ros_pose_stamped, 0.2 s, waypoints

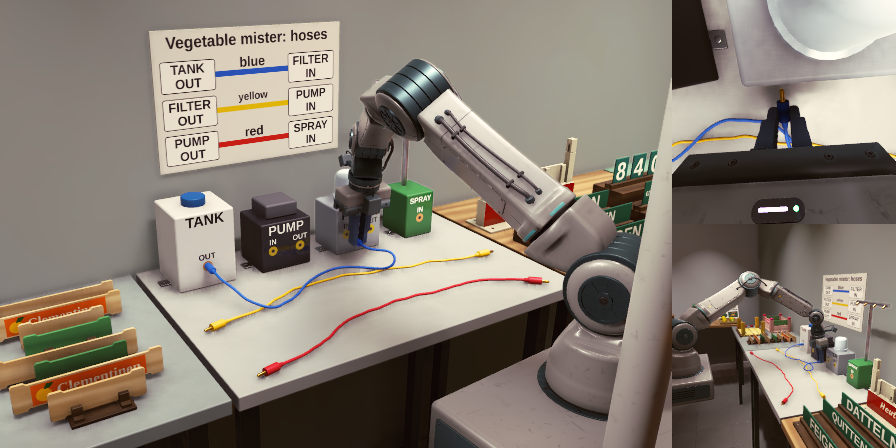R 694 -58 905, 15 -1 -99, -6 -100 0, 13. Camera -407 799 1490, 75 -55 -37, -58 -81 1
pose: {position: {x: 0.6941, y: -0.0585, z: 0.9051}, orientation: {x: 0.997, y: -0.028, z: 0.073, w: 0.004}}
gripper: {position: 0.0135}

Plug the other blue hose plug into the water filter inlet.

pose: {position: {x: 0.6940, y: -0.0592, z: 0.9051}, orientation: {x: 0.997, y: -0.029, z: 0.073, w: 0.003}}
gripper: {position: 0.0000}
